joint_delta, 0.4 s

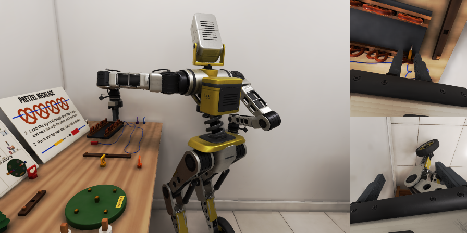R joints -57 0 19 135 15 -80 94, 80 -302 661, 0 -2 -100, -96 30 0, 110. L joints 91 53 -104 80 93 -77 -102, 506 340 842, 0 0 -100, 78 -63 0, 25. Torso joints 363. Base. Camera -709 678 1208, 80 -53 -27, -54 -84 4

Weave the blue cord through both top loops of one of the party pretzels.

R499500501503501498500500 L499483479483508521499495 T499 B500500500
